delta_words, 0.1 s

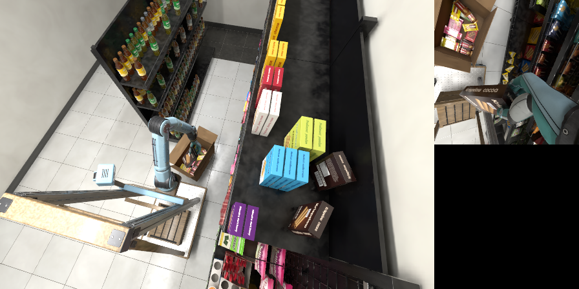R -221 1461 554, -33 62 -71, 68 68 28, 30, tips 15 22 125, 21 67 126, 4 67 125, -12 66 122, -28 65 109. Camera 2352, -1 92 40, 100 1 0

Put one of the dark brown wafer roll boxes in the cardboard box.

R down 25 close 15t499517496i500492498m500496499r500498499l500498499
